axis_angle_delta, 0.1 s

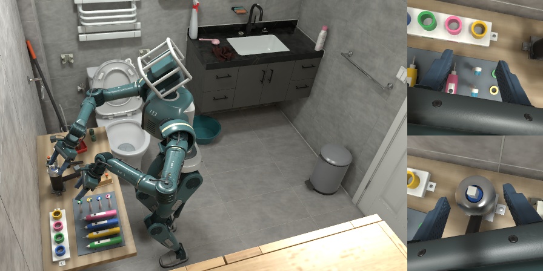R 594 87 137, 58 27 -77, 43 -90 1, 74. L 510 291 168, 60 -1 -80, -5 -100 -2, 60. Base. Camera 467 1479 1492, -30 -70 -65, -94 33 9

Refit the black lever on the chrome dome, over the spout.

right position: -2.0 -1.3 1.9; rotation: 0.52 -0.63 -0.58 0.9; gripper: 5.6
left position: 0.0 0.0 0.0
base: 0.0 0.0 0.0
